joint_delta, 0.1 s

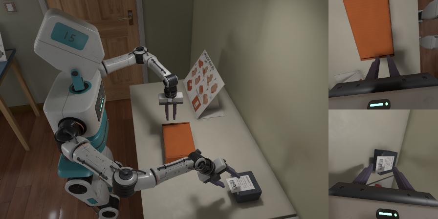R joints 87 42 -99 69 72 -41 -60, 735 -298 122, 66 9 -74, 74 10 67, 76. L joints 95 28 -94 91 95 -89 -25, 487 112 147, 0 0 -100, -100 -3 0, 27. Torso joints 382. Base. Camera 424 -929 1156, 2 74 -67, 100 -4 -2

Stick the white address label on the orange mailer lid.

R491489501481503508493500 L500500500499500500499500 B500500500
